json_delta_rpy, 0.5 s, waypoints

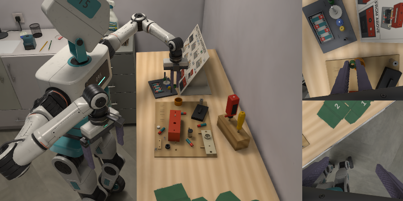R 330 -310 301, 0 0 -100, -36 -93 0, 128. L 386 392 116, 1 -1 -100, 93 37 0, 17. Base. Camera 722 -875 1094, -27 72 -64, 94 34 -3

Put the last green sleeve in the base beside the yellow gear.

{"right": {"position": {"x": 0.1, "y": -0.1, "z": -0.1}, "rotation": {"roll": -0.1, "pitch": 0.0, "yaw": 0.0}}, "left": {"position": {"x": -35.2, "y": 55.8, "z": -17.9}, "rotation": {"roll": 0.3, "pitch": 0.5, "yaw": 4.7}, "grip": 0.07}, "base": {"forward": 0.0, "left": 0.1, "turn_left": 0.0}}
